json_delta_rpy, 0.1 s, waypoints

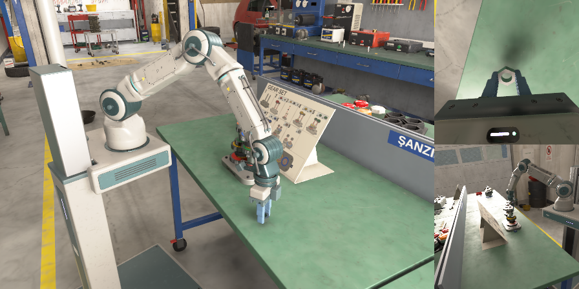R 221 -542 24, 0 -1 -100, 97 26 0, 31. Base. Camera -401 -1052 644, 59 68 -43, 75 -66 -2

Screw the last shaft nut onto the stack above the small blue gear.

{"arm": {"position": {"x": 2.8, "y": 3.3, "z": 23.9}, "rotation": {"roll": 0.0, "pitch": 0.0, "yaw": 7.5}, "grip": 0.18}, "base": {"forward": 0.2, "left": 0.0, "turn_left": 0.0}}
